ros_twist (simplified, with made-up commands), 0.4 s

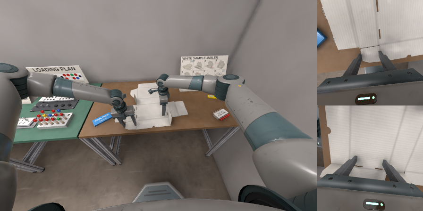R 672 -72 15, 0 0 -100, 100 6 0, 100. L 542 168 16, 1 -8 -100, 6 -100 8, 66. Base. Head -4 47. Camera 129 -4 647, 67 -5 -74, -7 -100 0

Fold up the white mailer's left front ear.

right_twist: {linear: {x: 0.000, y: 0.000, z: 0.000}, angular: {x: 0.00, y: 0.00, z: 0.00}}
right_gripper: {position: 0.100}
left_twist: {linear: {x: -0.001, y: -0.018, z: 0.066}, angular: {x: 0.00, y: 0.00, z: 0.00}}
left_gripper: {position: 0.064}
cmd_vel: {linear: {x: 0.000, y: 0.000}, angular: {z: 0.000}}
head: {pan: 0.00, tilt: 0.00}
